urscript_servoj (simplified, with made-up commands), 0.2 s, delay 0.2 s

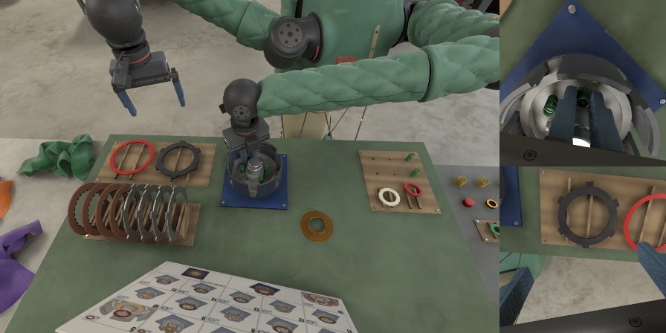R joints 54 130 -40 125 120 -93 5, 326 -666 231, 0 0 -100, 0 -100 0, 110. L joints 111 -20 -93 90 -70 80 -60, 421 -466 69, 0 0 -100, -20 98 0, 15. Torso joints 476. Camera 839 -536 629, -56 10 -82, 24 97 -5
right: servoj([0.9340, 2.2700, -0.6979, 2.1741, 2.0882, -1.6182, 0.0939])
right: rq_move(0)
left: servoj([1.9322, -0.3503, -1.6274, 1.5701, -1.2286, 1.3926, -1.0554])
left: rq_move(221)
set_torso([0.476])

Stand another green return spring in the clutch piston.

left: servoj([1.9405, -0.3460, -1.6149, 1.5683, -1.2204, 1.4036, -1.0582])
left: rq_move(202)
